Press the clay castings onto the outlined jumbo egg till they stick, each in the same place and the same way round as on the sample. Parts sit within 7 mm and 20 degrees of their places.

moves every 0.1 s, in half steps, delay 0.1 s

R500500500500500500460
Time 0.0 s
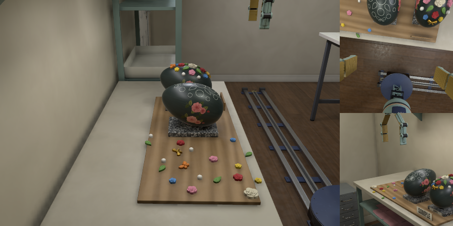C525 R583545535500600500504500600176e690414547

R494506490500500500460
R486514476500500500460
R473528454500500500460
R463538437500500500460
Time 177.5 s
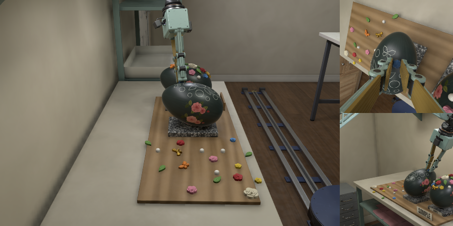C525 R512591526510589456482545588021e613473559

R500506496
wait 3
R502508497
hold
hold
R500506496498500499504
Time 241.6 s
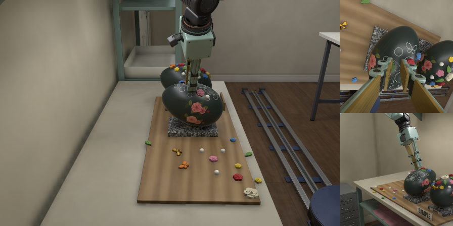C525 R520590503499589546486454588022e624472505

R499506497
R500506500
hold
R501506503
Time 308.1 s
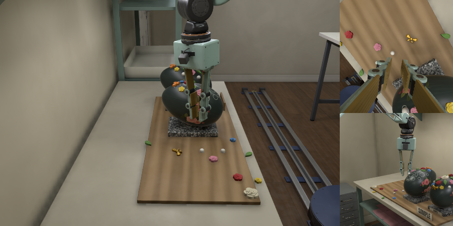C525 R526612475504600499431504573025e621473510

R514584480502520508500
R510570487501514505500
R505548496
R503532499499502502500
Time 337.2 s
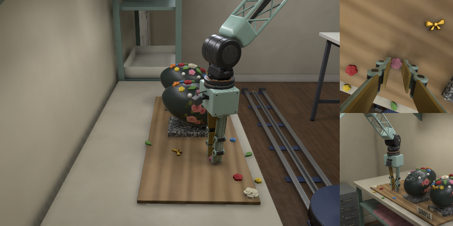C525 R538636460500600500475500597027e622478498

R500482500
R500464500
R501438503
R499418509
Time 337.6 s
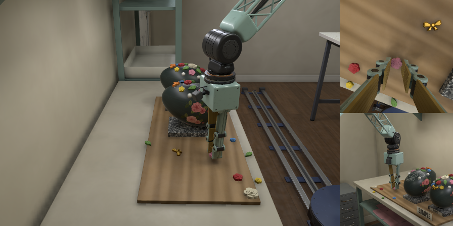C525 R538628460500600500475500597027e625474499

R500406523
R498406538
R498410555498502499500
R498414566496502500500
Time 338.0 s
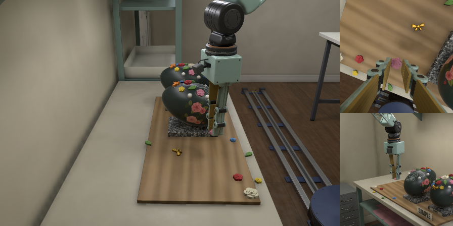C525 R537608468499600499475501597027e632462506

R500422576488504500500
R498430582483508502500
R496438590476510502500
R496444595473512503500
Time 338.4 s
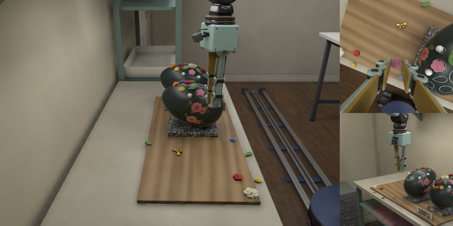C525 R537593485496599487480512597027e639449523

R497450600468512502500
R496456602466512503500
R494464605466512503500
R491472606467512501500
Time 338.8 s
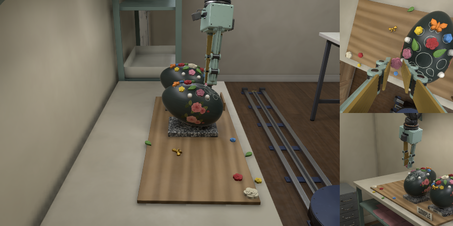C525 R537583507490593464488535593027e644441545

R490480608468512500500
R490490608468510500500
R486512600472508500500
R483530585477508500500
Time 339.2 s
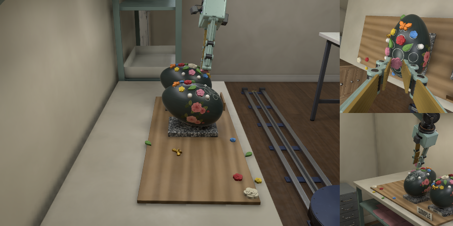C525 R535581530486582444494555583027e642443566

R482546543484506500500
R485552505488504500500
R490544485
R496526484
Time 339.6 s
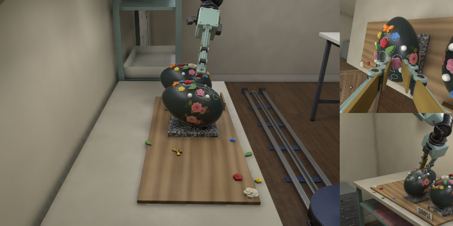C525 R531590534485576437497564577027e634451573

R500510488
hold
hold
hold
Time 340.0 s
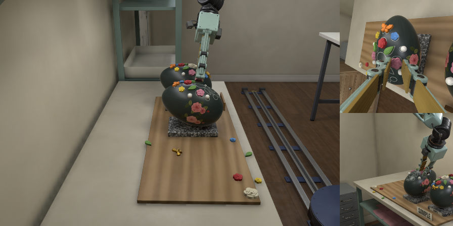C525 R531592533484576438497563578027e634451572

R498506496
R498512492
R497512489
R498508492
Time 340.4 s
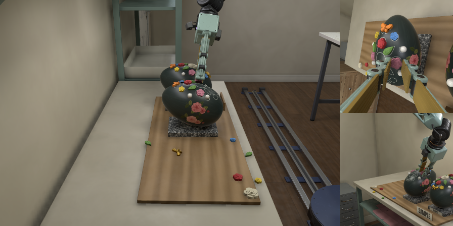C525 R531594532484576437497563578027e633452571

R499506495
hold
R499502497
R499502497
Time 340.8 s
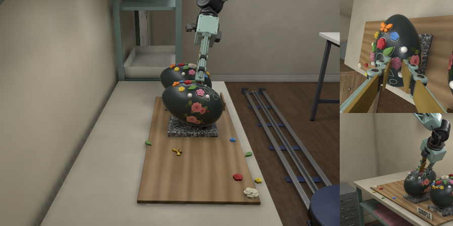C525 R531594531484576437497563578027e632452571

hold
hold
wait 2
R501498503498500499510
hold
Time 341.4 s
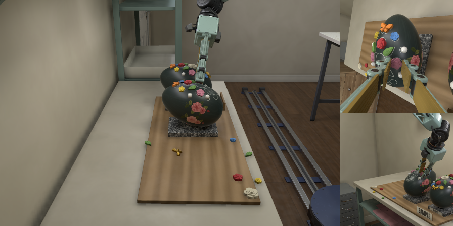C525 R530595530484576437497563578027e632453571

hold
hold
hold
R500500500500500500492
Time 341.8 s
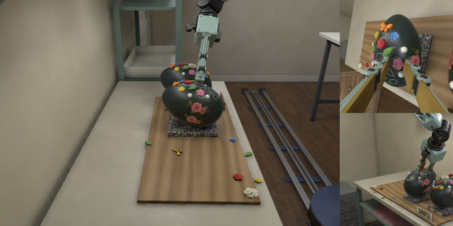C525 R531594531484576437497563577037e632453571

hold
hold
hold
hold
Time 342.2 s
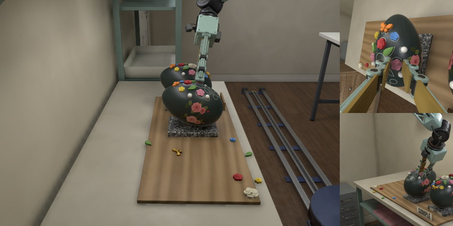C525 R531594531484576437497563577030e632453571

hold
hold
R498500499
R497498498
R495498497
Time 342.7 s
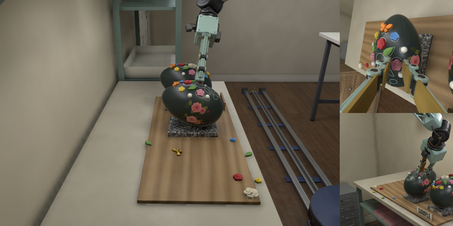C525 R530594531484576437497563577030e632453571

R496498500
R496500500
hold
hold
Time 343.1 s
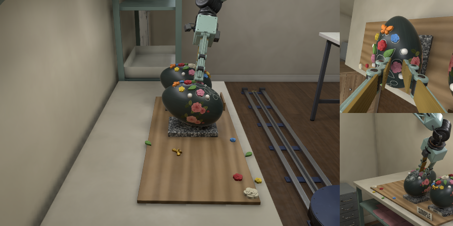C525 R529594531484576437497563577030e631453571

hold
hold
R500500500500500500495
hold
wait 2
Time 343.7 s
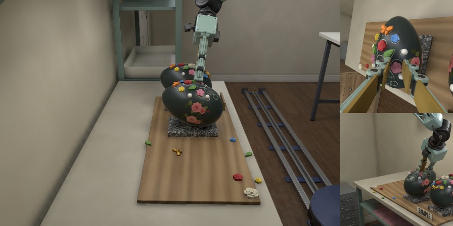C525 R529594531484576437497563577028e631453571

R500498500500500500494
hold
R500500500
hold
R500500500499504497500
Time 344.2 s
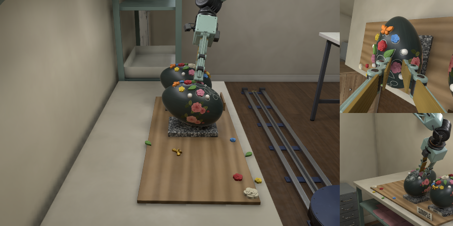C525 R529594530484576437497563577027e631453571

R496498502498512492500
R494500503496518486500
R494500503496520484500
R495500501496518484500
